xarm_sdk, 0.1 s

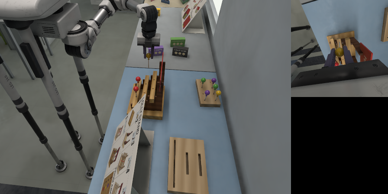R 583 76 243, -1 0 -100, 100 9 -1, 25. Base. Camera 733 -815 856, -13 69 -71, 98 18 -1
arm.set_servo_cartesian([582.6, 76.2, 243.5, -179.6, -0.1, 95.4])
arm.set_gripper_position(197)
base.move(0.0, 0.0, 0.0)

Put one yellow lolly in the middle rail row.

arm.set_servo_cartesian([578.7, 19.2, 250.4, -179.7, 0.5, 94.5])
arm.set_gripper_position(4)
base.move(0.0, -0.1, 0.0)
